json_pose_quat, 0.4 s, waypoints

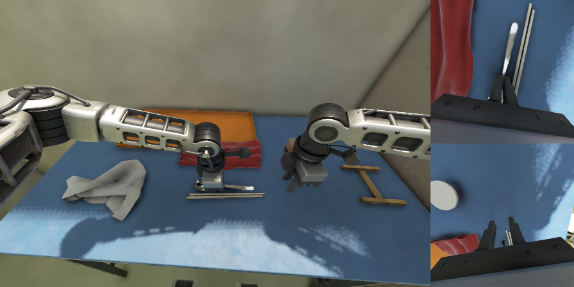R 372 -194 67, 0 0 -100, -100 -5 0, 28. L 386 4 17, 7 -14 -99, -100 1 -7, 5. Base. Camera 121 4 466, 70 3 -71, 4 -100 0
{"right": {"position": [0.372, -0.194, 0.067], "rotation": [0.001, -0.726, 0.688, 0.002], "gripper": 0.028}, "left": {"position": [0.386, 0.004, 0.017], "rotation": [0.025, 0.701, -0.709, 0.074], "gripper": 0.005}, "base": [0.000, 0.000, 0.000]}

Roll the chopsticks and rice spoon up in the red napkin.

{"right": {"rotation": [0.002, -0.724, 0.690, 0.000]}, "left": {"position": [0.395, 0.021, 0.067], "rotation": [0.028, 0.700, -0.710, 0.072], "gripper": 0.000}}
